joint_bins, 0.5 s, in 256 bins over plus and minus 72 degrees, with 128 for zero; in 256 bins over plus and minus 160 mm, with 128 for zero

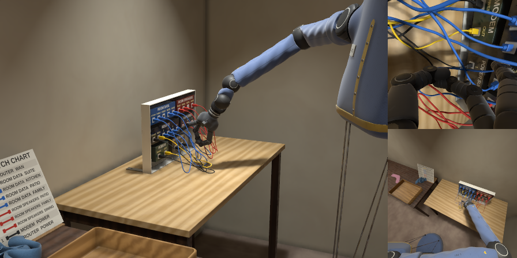R joints 26 85 -57 99 -29 -29 118, 663 -785 944, 50 -27 -82, 72 -39 57, 25, tips 0 -15 159, 15 91 178, -15 -26 155. Torso joints 921. Base. Camera 765 1569 1573, -4 -97 -23, -100 4 0

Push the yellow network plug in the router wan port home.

128 128 128 127 129 129 127 75 128 128 128 128 128 128 128 128 128 128 128 128 128
